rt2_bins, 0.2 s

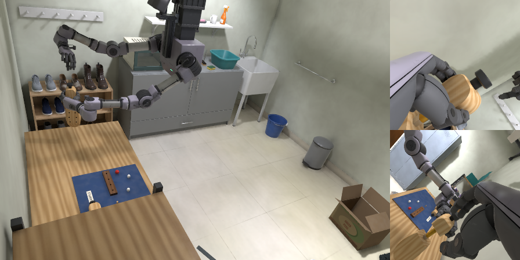R 664 -180 472, 11 48 -87, -23 86 45, 54, tips 15 12 125, 24 81 126, 5 81 126, -11 40 66, -27 38 60. L 690 -28 377, -22 -97 6, -98 22 0, 50, tips 15 -15 124, 24 -81 126, 5 -80 125, -12 -43 56, -28 -40 51. Base. Camera 895 1554 1200, -50 -68 -54, -85 49 18

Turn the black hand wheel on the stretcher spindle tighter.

0 128 128 128 128 128 128 112 128 128 128 128 128 128 128 128 128 128 128 128 128 128 128 128 128 128 128 128 128 162 128 128 128 128 128 128 128 128 128 128 128 128 128 128 128 126 125 127
